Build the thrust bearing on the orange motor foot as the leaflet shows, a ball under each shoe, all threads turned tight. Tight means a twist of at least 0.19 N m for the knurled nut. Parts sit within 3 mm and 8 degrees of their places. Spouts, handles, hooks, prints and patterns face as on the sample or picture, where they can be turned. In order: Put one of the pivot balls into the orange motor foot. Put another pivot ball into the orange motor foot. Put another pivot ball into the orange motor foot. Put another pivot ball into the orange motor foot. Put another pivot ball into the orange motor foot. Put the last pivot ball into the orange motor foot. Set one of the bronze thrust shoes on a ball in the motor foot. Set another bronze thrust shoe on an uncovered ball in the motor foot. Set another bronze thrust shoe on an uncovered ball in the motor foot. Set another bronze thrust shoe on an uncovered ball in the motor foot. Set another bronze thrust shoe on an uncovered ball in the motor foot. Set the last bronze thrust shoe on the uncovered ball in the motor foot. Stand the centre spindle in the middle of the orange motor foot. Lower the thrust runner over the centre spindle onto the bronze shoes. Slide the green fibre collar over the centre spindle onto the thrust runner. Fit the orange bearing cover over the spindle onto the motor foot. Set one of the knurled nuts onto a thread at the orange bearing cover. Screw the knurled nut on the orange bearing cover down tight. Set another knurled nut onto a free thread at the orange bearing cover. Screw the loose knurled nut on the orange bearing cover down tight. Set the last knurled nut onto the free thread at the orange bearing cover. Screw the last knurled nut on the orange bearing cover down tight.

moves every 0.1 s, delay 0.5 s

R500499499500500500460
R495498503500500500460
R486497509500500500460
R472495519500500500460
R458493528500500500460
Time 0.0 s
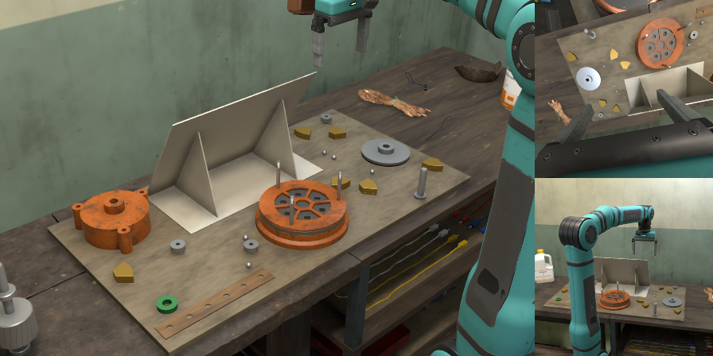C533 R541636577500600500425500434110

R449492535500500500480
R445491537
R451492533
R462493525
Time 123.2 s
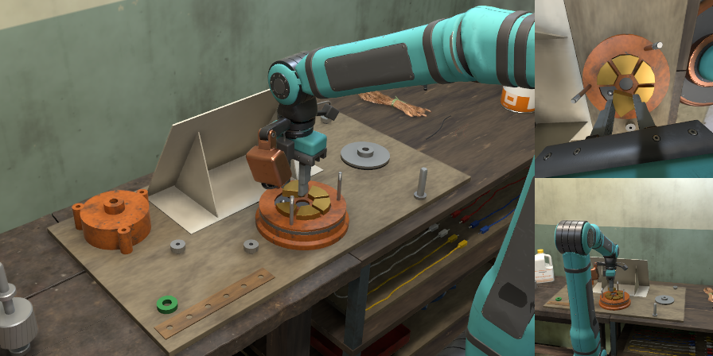C533 R517687535500600499583500444032

hold
hold
R501501500501500501500
R501505501
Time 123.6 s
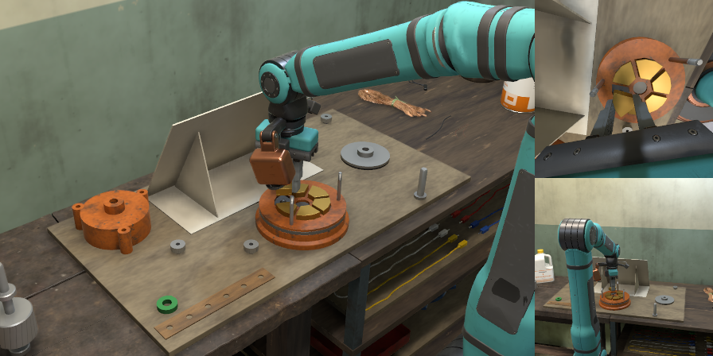C533 R514689539500600499594499465032

R501509501
R500510500
R500510500
R500508499
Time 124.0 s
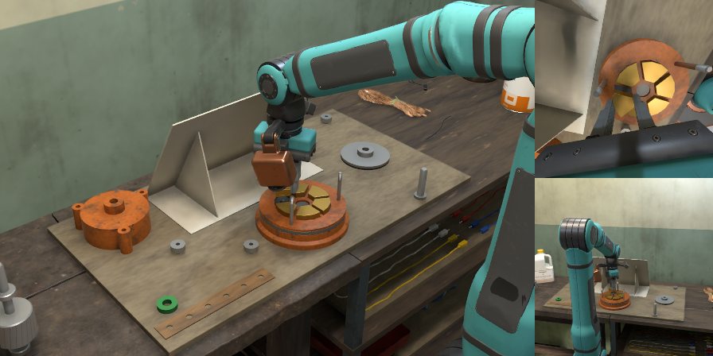C533 R513690539500600499595500468032

R501506499
R501504499
hold
R500500500
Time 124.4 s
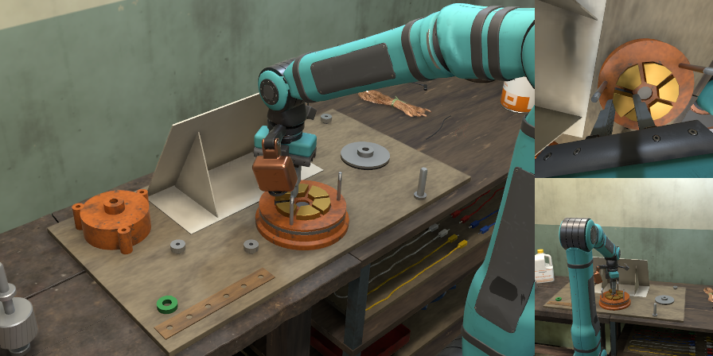C533 R513693540499600500595500468032

R500499500
hold
hold
R501499499500500500510
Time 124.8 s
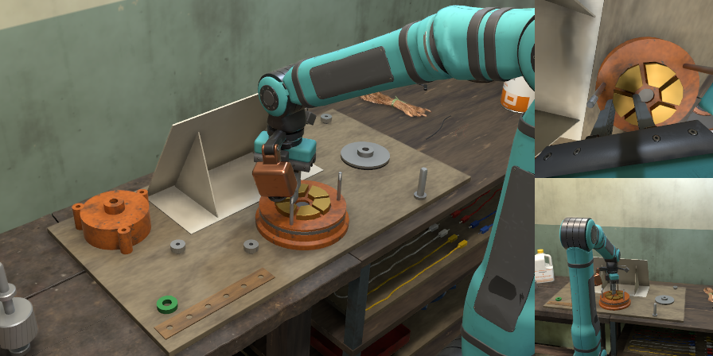C533 R514695539500600500595500468032

R501499499500500500508
hold
hold
hold
R500499500
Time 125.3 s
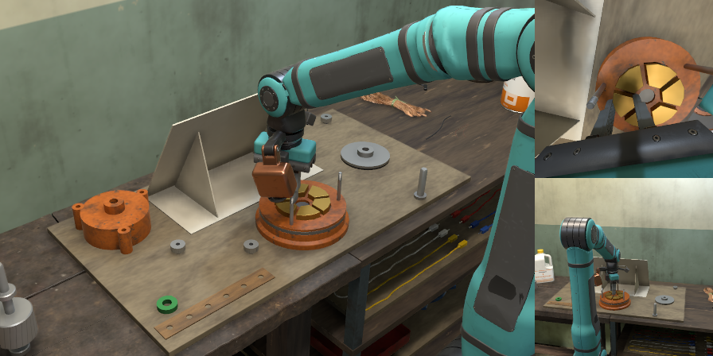C533 R513695540499600500595500468032

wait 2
R501488499
R503476500
R513461502
R526454505
R541457509
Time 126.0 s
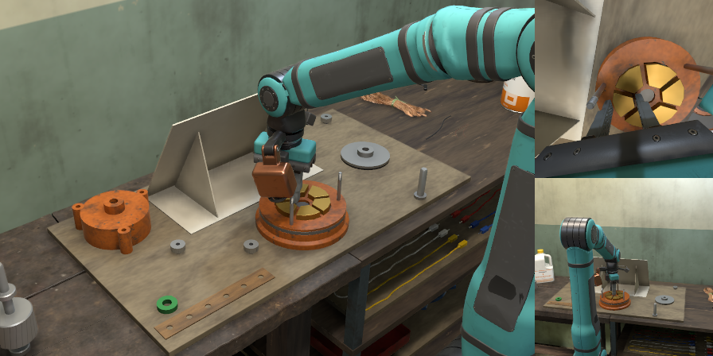C533 R513695540500600500595500468040

R552465512
R560477515
R564484516
R566491516
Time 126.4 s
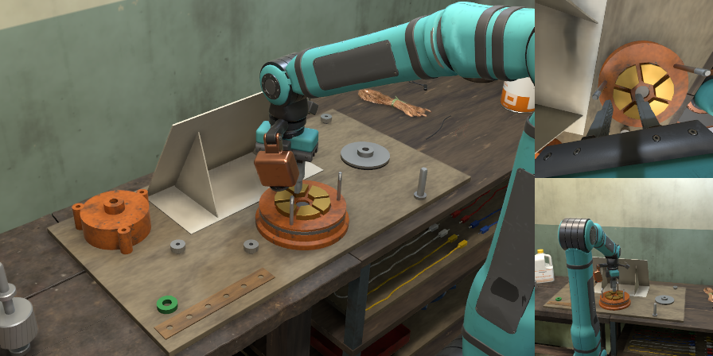C533 R517686540499600500595500468040

R567495516501500499500
R567499516
R567500516
R567503516
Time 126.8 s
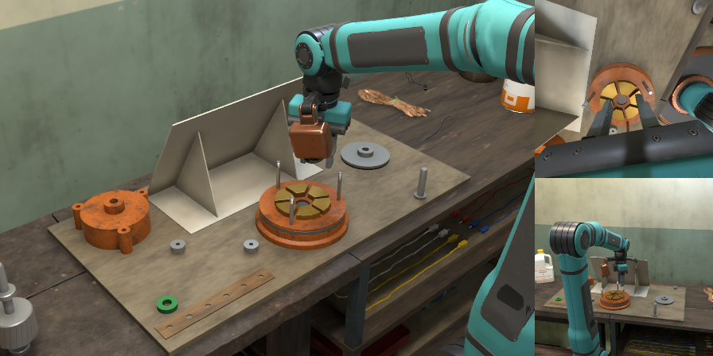C533 R534676545499600500595501468040

R567505516
R566509515
R562513514
R548517511
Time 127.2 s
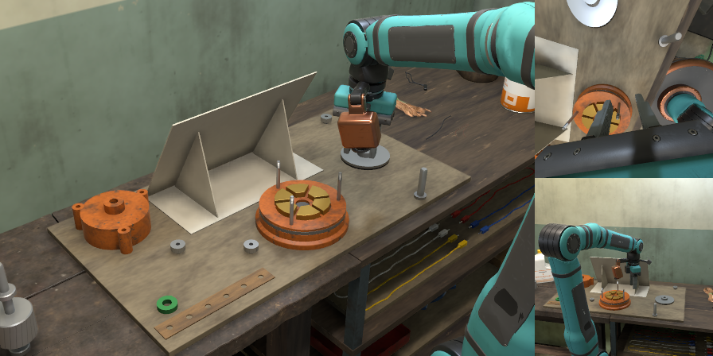C533 R556675551499600500595501468040

R532518507
R516514503
R507507501
hold
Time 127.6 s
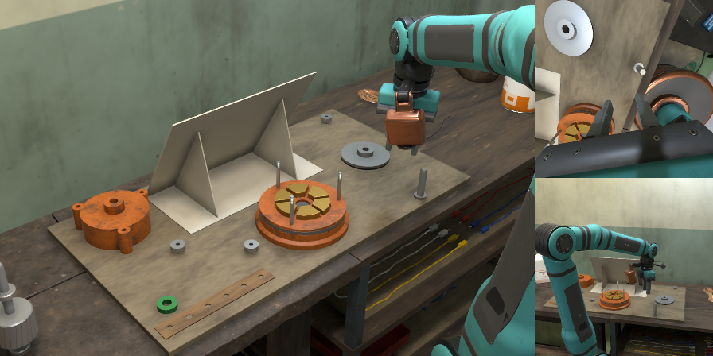C533 R577677556499600500595501468040

hold
hold
R501507500500500500488
R502515500
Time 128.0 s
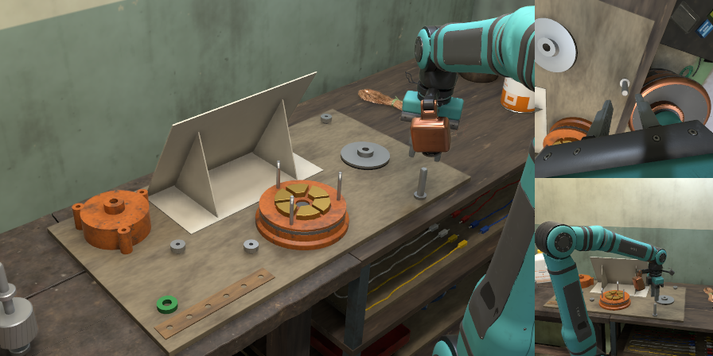C533 R585682558499600500595501468040

R502523500499500499500
R502526500
R501524500
R500521499
R500515499
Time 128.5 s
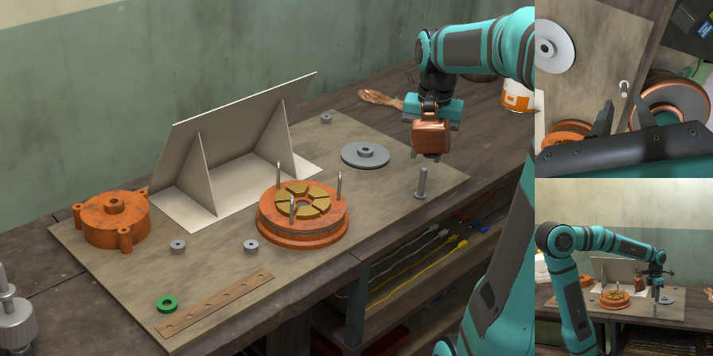C533 R586684559500600500595500468028

R500509499
hold
hold
hold
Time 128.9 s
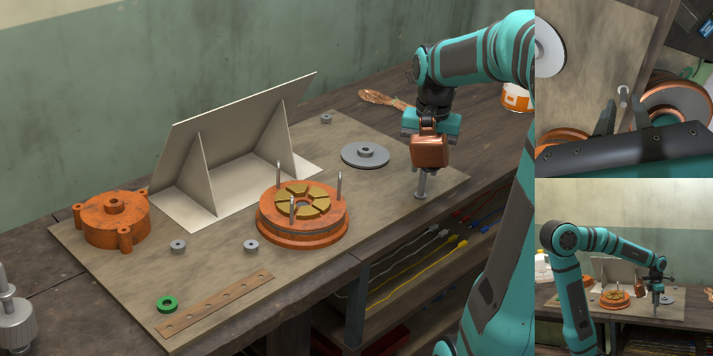C533 R586693559501600499595499468028

hold
R500499499500500500472
hold
hold
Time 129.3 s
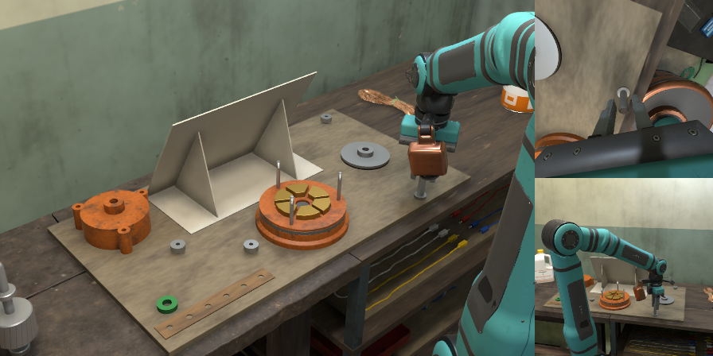C533 R586695559501600499595499468028

hold
R500493499
R499482500
R490469501
R475459503
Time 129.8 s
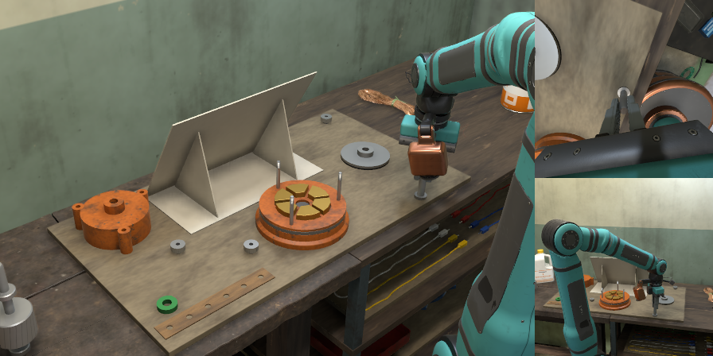C533 R586695559501600499595499468014

R458459503
R444465501
R436475496500500501500
R432483490
R432489484
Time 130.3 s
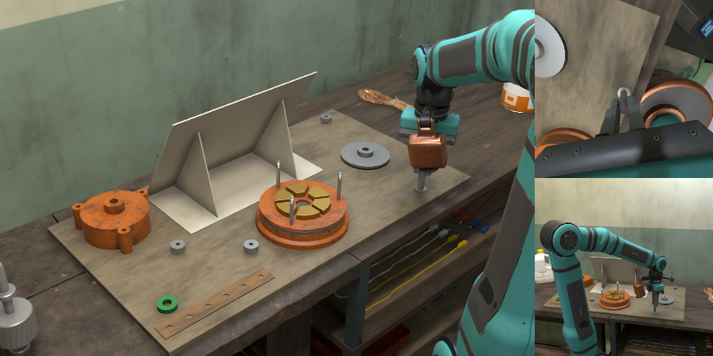C533 R583688559501600499595499468014

R432492479
R433495475
R435497470
R438499465500499502500
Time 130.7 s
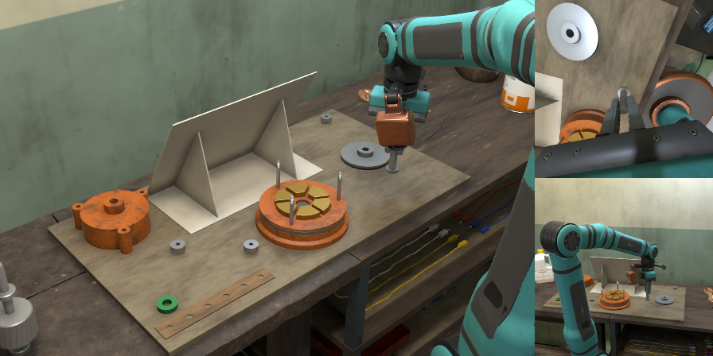C533 R564678559501600499595499467014

R442501460
R452504462
R465507468500500501500
R480508479
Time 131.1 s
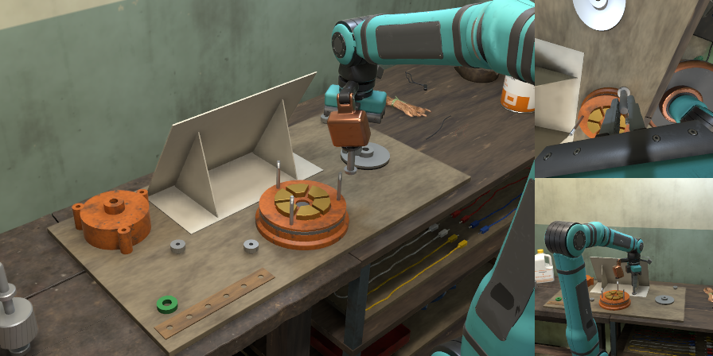C533 R542676551501600500595499467014

R491506489
hold
hold
hold
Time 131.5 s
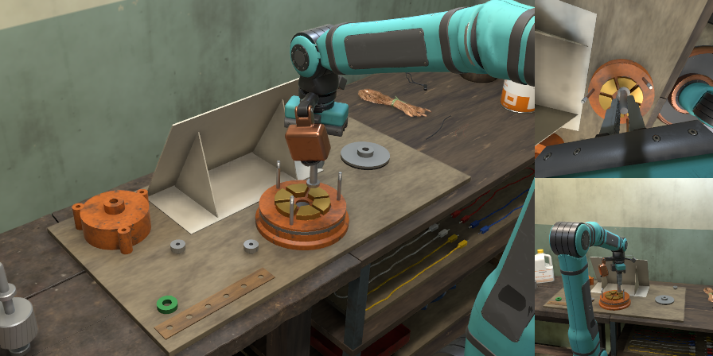C533 R525677539500600500595500468014

hold
R501502499
R501506499
R501510500
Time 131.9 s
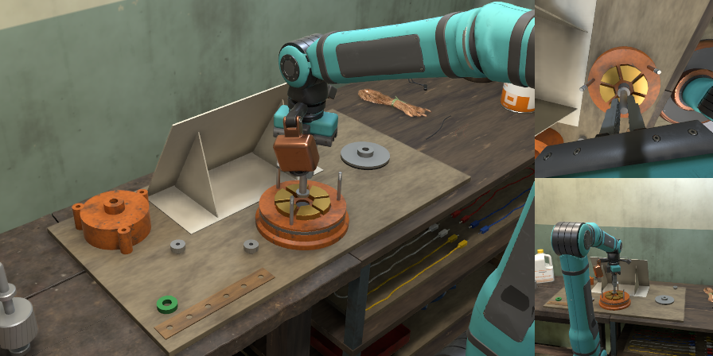C533 R523679536500600500595500468014

R501511500
R501510500
R501509499
R500507499
R500505500
hold
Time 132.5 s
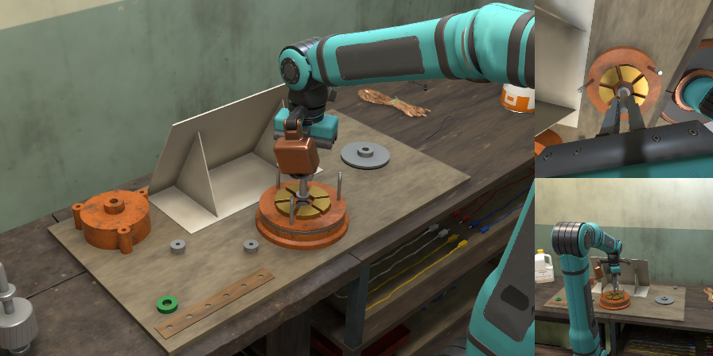C533 R523682536500600500595500468014

hold
hold
R500499499500500500512
hold
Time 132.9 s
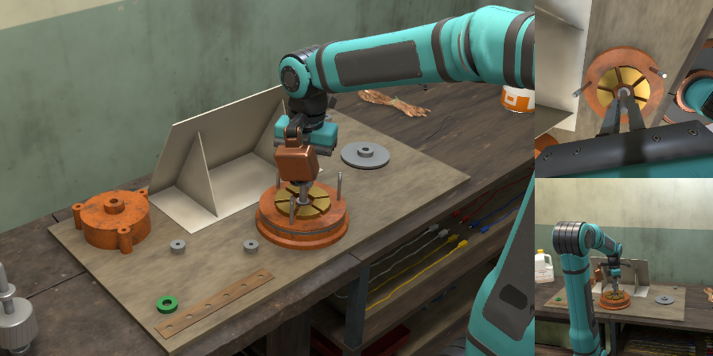C533 R523685536500600500595500468014

hold
hold
hold
R501499500
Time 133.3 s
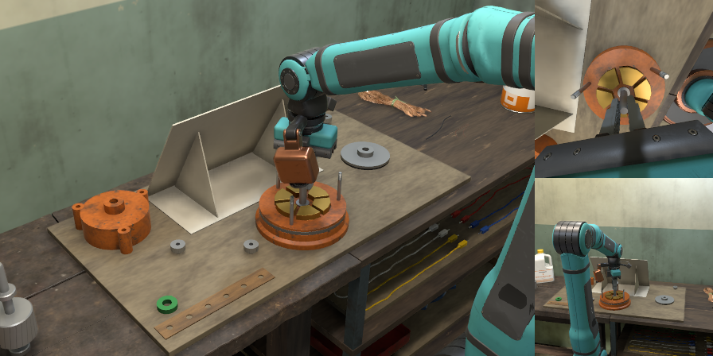C533 R523686537500600500595500468018

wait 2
R501489499501500500525
R502480501
R509477513
R518483528
R526494542
R531501550
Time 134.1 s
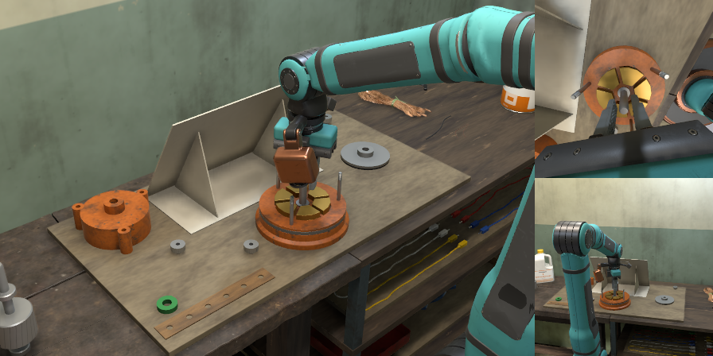C533 R523686537500600500595500468026

R534506553
R535508555
R536509555
R535509555
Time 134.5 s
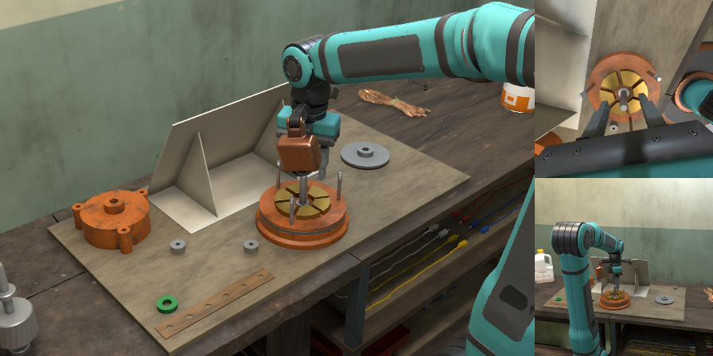C533 R526680542500600500595500468051

R535510555
R535511554
R535512554
R534514553
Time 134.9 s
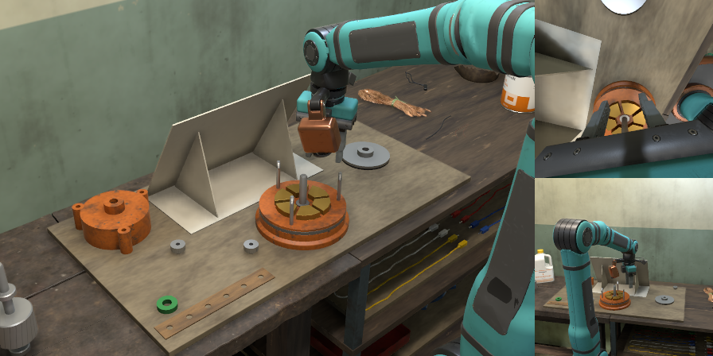C533 R536681559499600500595501468051

R533516552
R531519549
R525520538
R517519525
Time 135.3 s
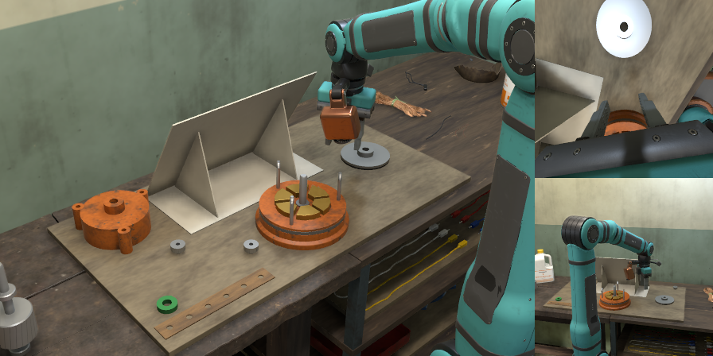C533 R547685578499600500595501468051

R509513512
hold
R501501501
hold
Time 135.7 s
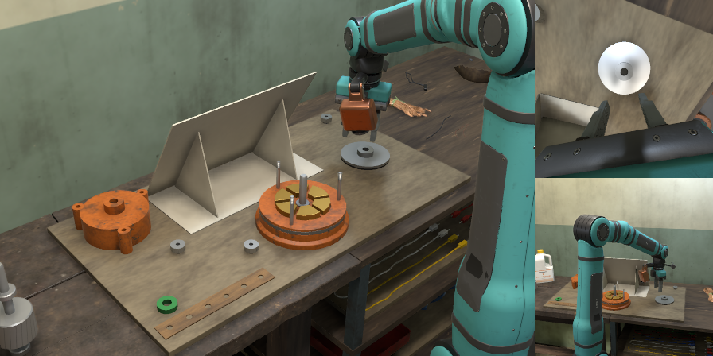C533 R558691595499600500595501468051

hold
R500506499
R500513498
R500520498
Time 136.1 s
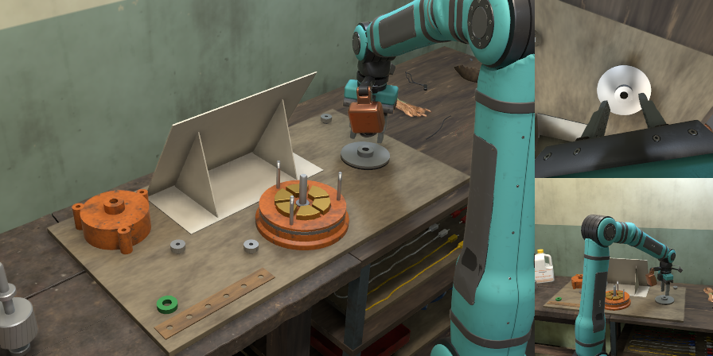C533 R561695600500600500595500468051

R500521499
R500517499
R500512499
hold
hold
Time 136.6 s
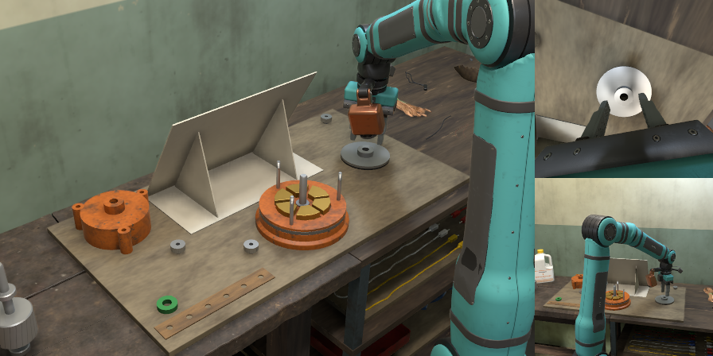C533 R561698600500600500595500468051

hold
hold
R500499499500500500460
R500499499500500500460
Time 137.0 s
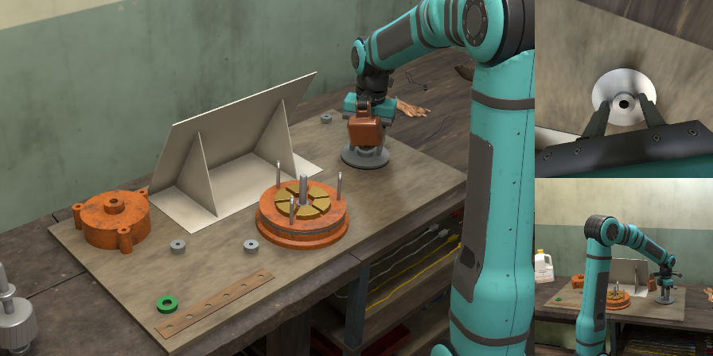C533 R561704600500600500595500468051

R500499499500500500460
hold
R500493499
R500483498
R497468493
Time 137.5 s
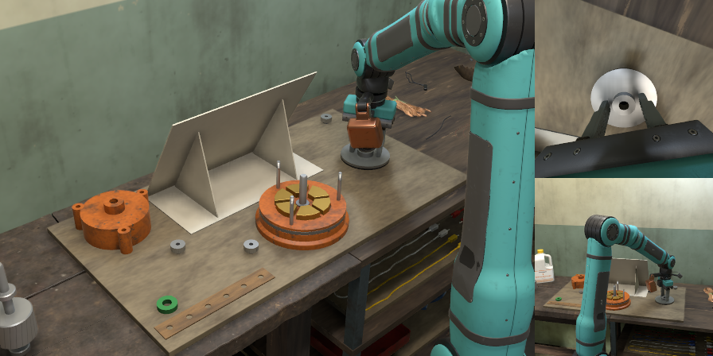C533 R561704600500600500595500468037

R491453484
R483446472500500500500
R476449461
R471457453
R468465449
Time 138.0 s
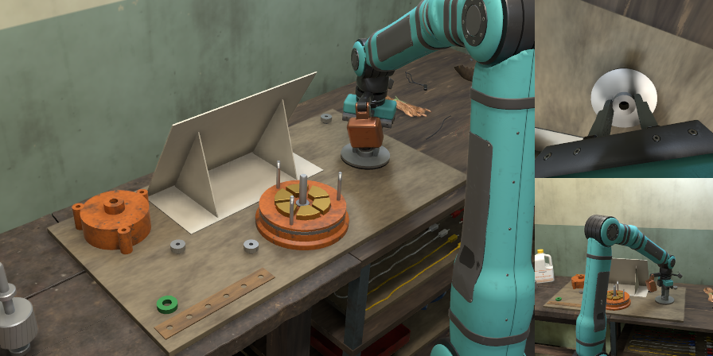C533 R561702600500600500595500468037

R467471446
R466476444
R465479443
R465483442
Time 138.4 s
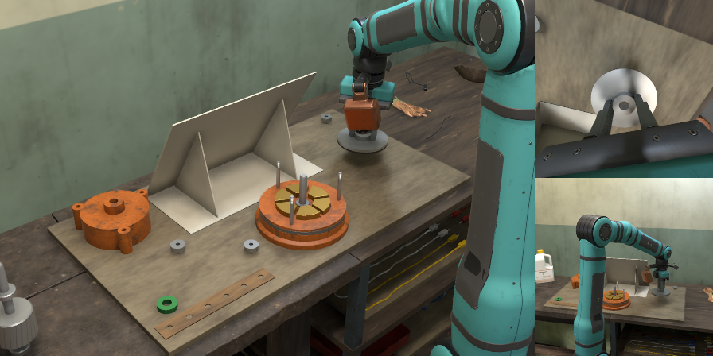C533 R556686591500600500595500468037

R464485441
R464488441
R464491441499500500500
R465494442
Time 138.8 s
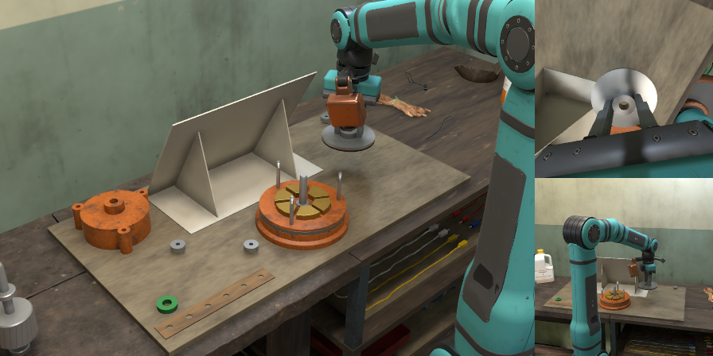C533 R545678573500600500595500468037

R469498449
R476502460
R485503475
R493502487
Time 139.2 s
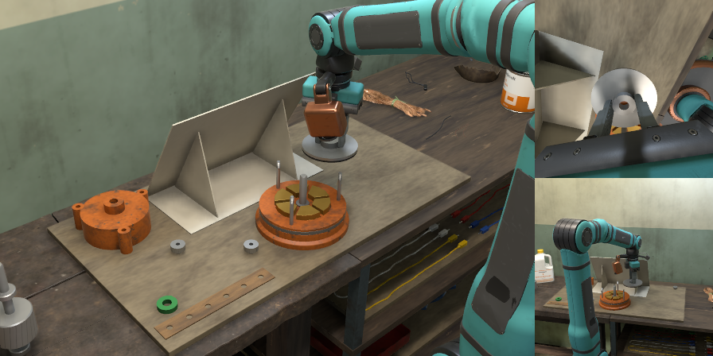C533 R534674554500600500595500468037

hold
hold
R500497499
hold
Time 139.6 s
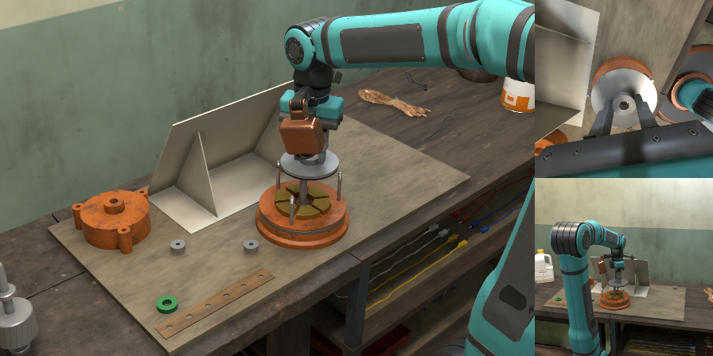C533 R524674538501600500595499468037

hold
R500498500501500501500
R500500500
R500503500
R500506500
R501510500
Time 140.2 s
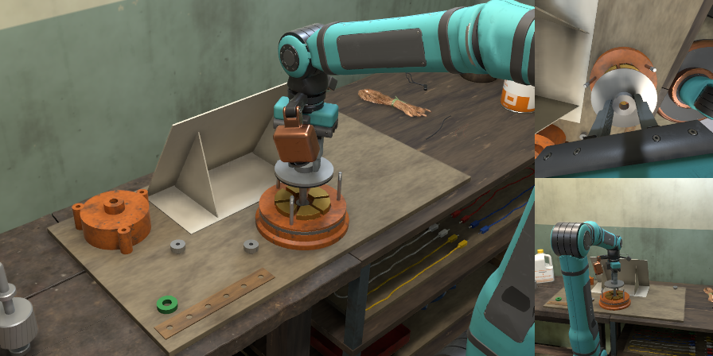C533 R523675536500600499595499468037

R501513500
R501519499
R501522499
R500523499
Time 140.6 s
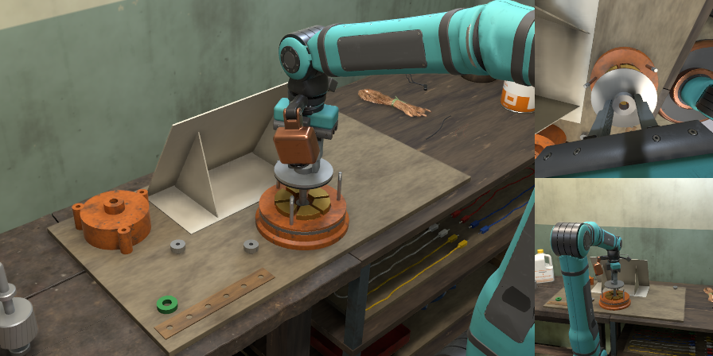C533 R523676536500600500595500468037

R501521499
R501516499
R501510500
hold
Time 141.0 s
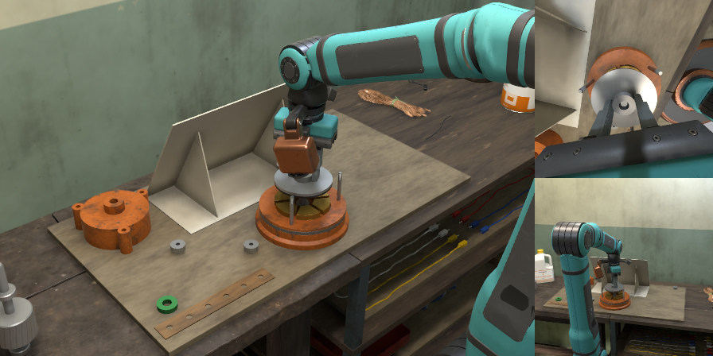C533 R523683537500600500595500468037

hold
hold
hold
R500499499501500500512
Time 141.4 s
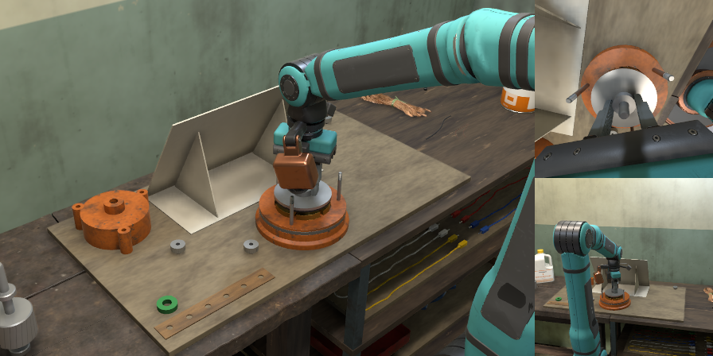C533 R523690537500600500595500468037

hold
hold
hold
hold
hold
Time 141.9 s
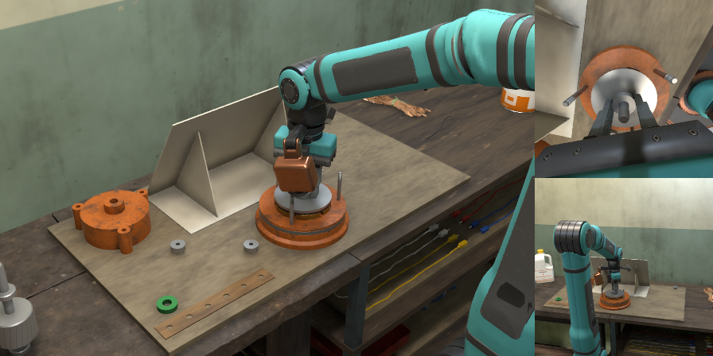C533 R523690537500600500595500468043

R501488499
R500476498
R498462492
R494457482
R486464466
R479478452499500500500
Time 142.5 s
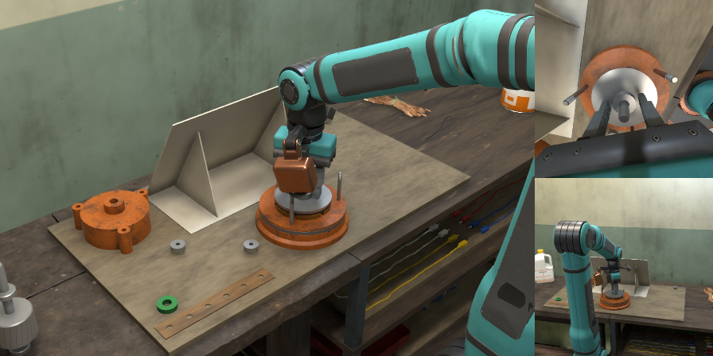C533 R523690537500600501595501468049

R471491444
R466497442
R462499443
R459500444
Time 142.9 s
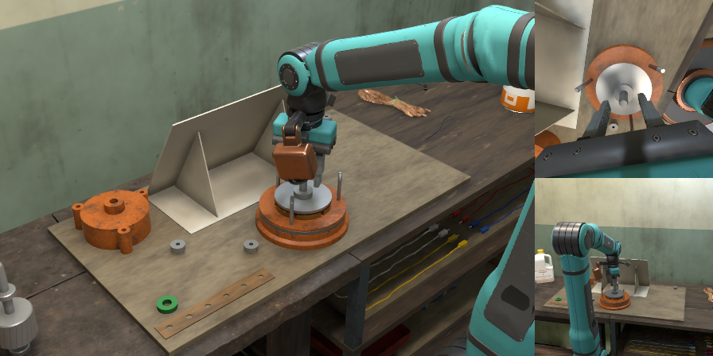C533 R522679533500600501595501468049

R457502446
R455503447
R453506450
R451507452
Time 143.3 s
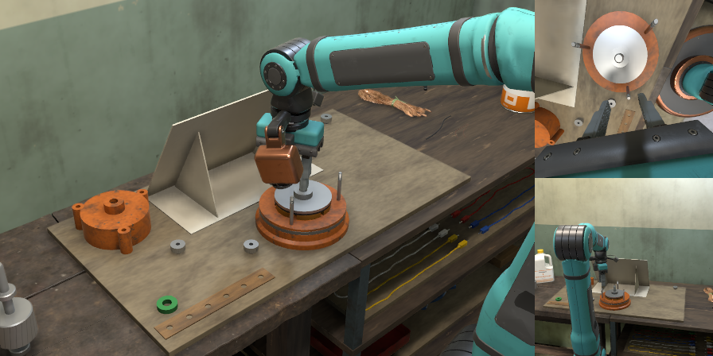C533 R512675516500600501595500468049

R449511455
R447514457
R447520461
R448526465
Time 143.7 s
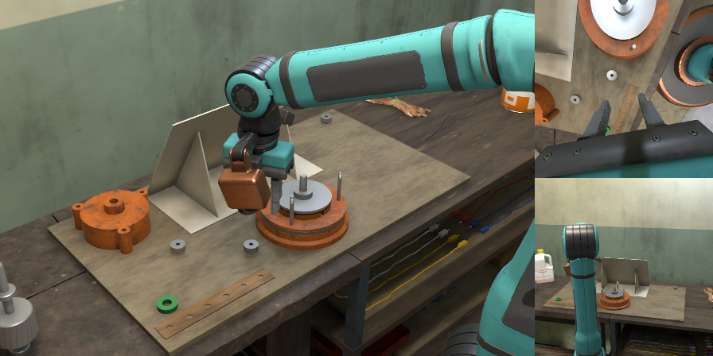C533 R498676498500600501595500468049

R452535472
R459541479
R472541487
R485534493
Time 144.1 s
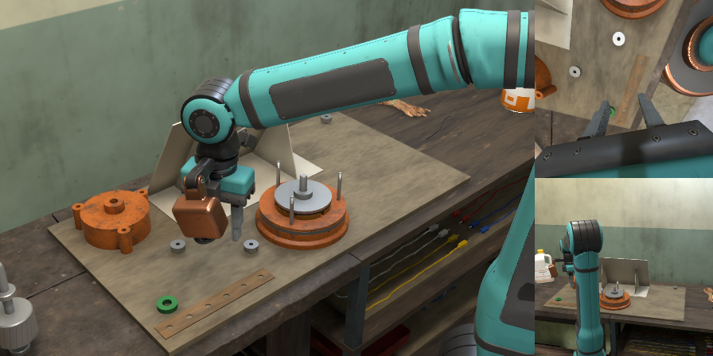C533 R482679484500600501595500468049

R495520497499500501500
hold
hold
hold
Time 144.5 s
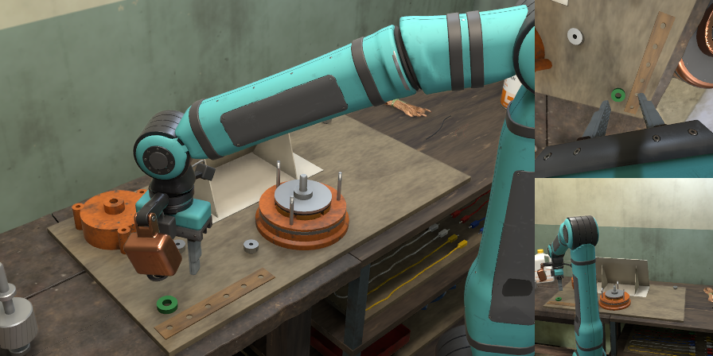C533 R466691474500600500595500468049

R500506500
R500512500
R500518500
R501519500
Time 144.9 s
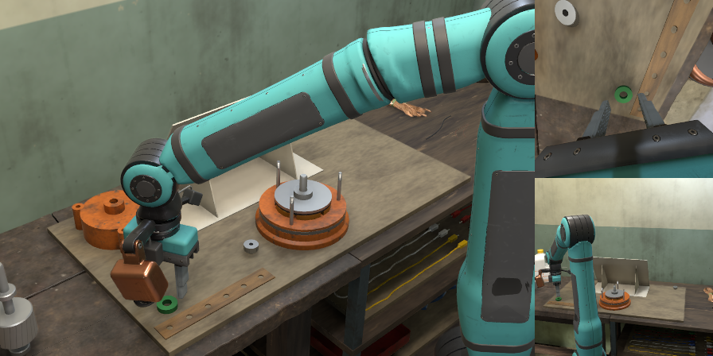C533 R464698473500600500595500468049

R502516500
R501511500
R501505500
hold
